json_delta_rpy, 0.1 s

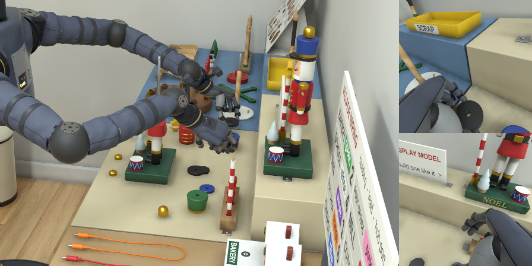R 671 -78 143, 3 47 -88, 100 -7 0, 59, tips 15 9 124, 23 83 125, 6 83 126, -10 40 66, -21 39 59. L 719 296 60, 34 -29 -89, -64 -77 0, 34, tips 15 -12 124, 15 -77 125, 6 -44 67, -10 -40 59, -21 -40 54. Base. Camera 668 -1728 953, -2 90 -42, 100 5 5

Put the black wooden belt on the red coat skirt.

{"left": {"position": {"x": -3.3, "y": -3.4, "z": 22.9}, "grip": 0.20, "little": {"little_x": -0.2, "little_y": -0.6, "little_z": -1.2}}}
